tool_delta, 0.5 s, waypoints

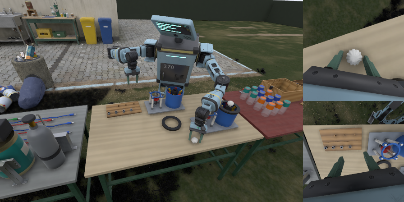R -126 561 1007, 0 100 -1, 89 1 45, 60. L 344 807 647, -11 94 -33, -95 -1 30, 62. Base. Camera 833, 3 59 80, 100 -4 0

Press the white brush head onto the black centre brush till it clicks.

R500500500 L500500500500500500454 B500500500
